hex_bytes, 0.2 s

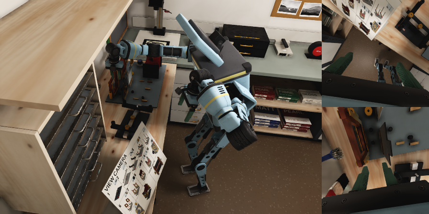R -273 970 1341, 0 100 0, 99 0 -12, 35. L 140 822 865, -25 97 -5, -21 0 98, 110. Base. Camera 1175, 2 68 73, 100 -3 0

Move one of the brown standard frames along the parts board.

9C26EF7487FC80081EADB800800800800800800000800800800
